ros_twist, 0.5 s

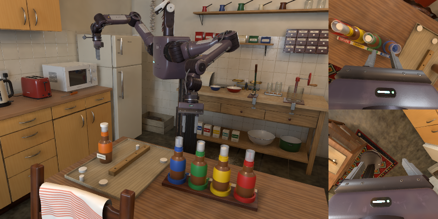R 488 -338 495, 0 0 -100, 0 -100 0, 110. L 180 645 260, 15 31 -94, 90 -44 0, 40. Base. Camera 613 1502 646, -33 -90 -29, -94 33 3

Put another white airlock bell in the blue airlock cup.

right_twist: {linear: {x: -0.001, y: 0.000, z: 0.000}, angular: {x: 0.00, y: 0.00, z: 0.00}}
right_gripper: {position: 0.110}
left_twist: {linear: {x: 0.056, y: -0.143, z: -0.045}, angular: {x: -0.03, y: 0.01, z: -0.68}}
left_gripper: {position: 0.040}
cmd_vel: {linear: {x: 0.000, y: 0.000}, angular: {z: 0.000}}
